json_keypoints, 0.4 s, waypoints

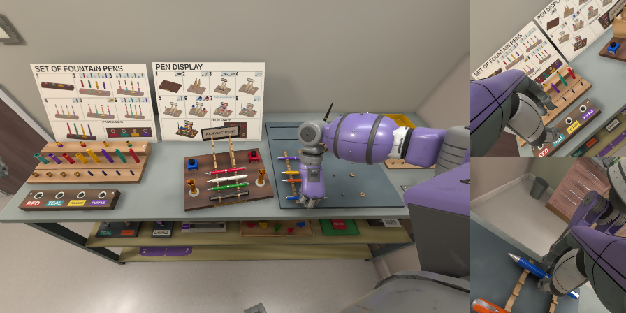R 288 -350 33, 6 -2 -100, -93 35 -6, 9, tips 15 33 125, 24 57 126, 7 57 126, -10 40 66. L 472 366 267, 0 0 -100, -86 50 0, 28, tips 15 -25 124, 24 -68 125, 6 -68 125, -10 -40 66. Base. Head -21 50. Camera 100 -28 590, 60 -23 -77, -36 -93 0
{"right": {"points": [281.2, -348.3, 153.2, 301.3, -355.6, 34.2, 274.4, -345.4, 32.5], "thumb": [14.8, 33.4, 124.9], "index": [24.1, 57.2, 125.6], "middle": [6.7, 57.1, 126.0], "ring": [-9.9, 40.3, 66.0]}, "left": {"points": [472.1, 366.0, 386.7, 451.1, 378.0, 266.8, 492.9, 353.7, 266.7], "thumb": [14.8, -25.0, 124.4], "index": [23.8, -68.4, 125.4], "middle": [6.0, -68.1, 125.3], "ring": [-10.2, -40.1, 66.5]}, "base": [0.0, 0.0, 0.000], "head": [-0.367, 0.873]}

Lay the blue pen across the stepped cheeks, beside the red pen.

{"right": {"points": [282.6, -346.7, 161.5, 298.5, -352.8, 42.3, 280.0, -345.3, 41.1], "thumb": [16.0, 41.9, 122.7], "index": [23.0, 54.5, 124.5], "middle": [6.1, 54.8, 124.6], "ring": [-9.9, 40.4, 61.2]}, "left": {"points": [472.3, 365.7, 386.6, 451.3, 377.8, 266.6, 493.0, 353.5, 266.5], "thumb": [14.9, -24.9, 124.4], "index": [23.8, -68.3, 124.6], "middle": [6.0, -68.2, 125.4], "ring": [-10.2, -40.1, 66.6]}, "head": [-0.366, 0.871]}
